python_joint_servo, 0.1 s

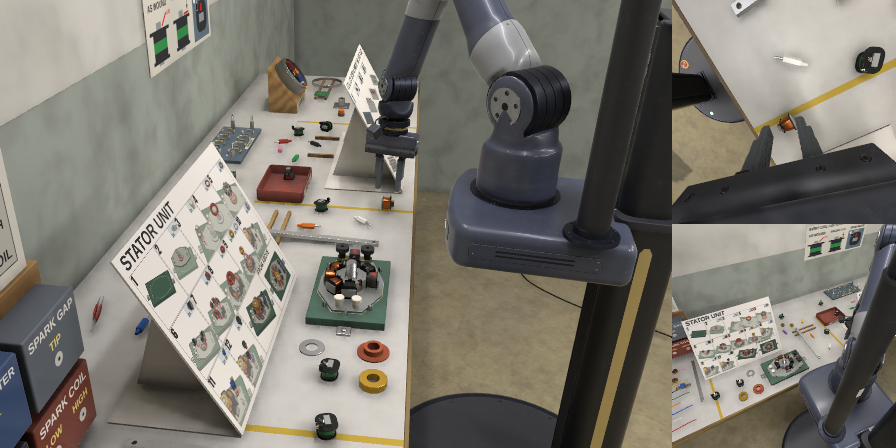R joints 41 47 110 13 26 41, 325 -205 866, 2 11 -99, 100 -8 1, 33. Torso joints 587. Base. Camera 136 1190 1483, 19 -87 -46, -97 -22 2
arm.servo_j([0.724, 0.827, 1.929, 0.225, 0.453, 0.717])
arm.gripper.move(0.033)
torso.move(0.587)
base.move(0.000, 0.000, 0.000)

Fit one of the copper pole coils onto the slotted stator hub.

arm.servo_j([0.674, 0.833, 1.949, 0.052, 0.370, 0.747])
